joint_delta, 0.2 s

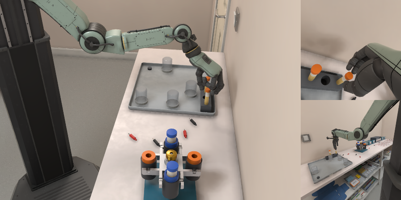R joints -58 34 66 -19 -68 32, 493 587 125, 0 0 -100, 88 48 0, 30, tips 19 32 148, 31 82 150, 8 82 149, -13 48 80. Torso joints 817. Base. Camera 1317 -233 883, -68 44 -58, 54 84 0

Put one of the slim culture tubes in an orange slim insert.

R500500499500500500503t500498500i500501500m500501500r500500500 B500500500
